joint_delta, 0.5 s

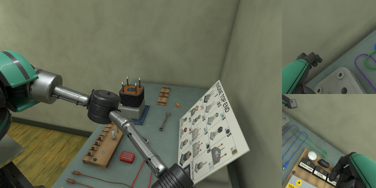R joints 81 46 -53 116 61 -95 48, 503 -130 276, -1 -1 -100, 98 17 -1, 10, tips 18 29 106, 18 65 108, 7 43 74, -10 40 66, -22 39 59. L joints 76 27 -67 62 39 -66 49, 706 203 84, 1 1 -100, -97 -24 -1, 96, tips 15 36 106, 21 -130 107, 4 -130 108, -12 -131 104, -30 -124 85. Torso joints 246. Base. Camera 645 5 582, -45 75 -49, 86 51 -1

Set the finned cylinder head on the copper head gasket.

R500500500500500500500499t500500500i500500500m500500500r500500500l500500500 L483485498468488528506500t500499500i500500500m500500500r500500500l500499499 B500500500
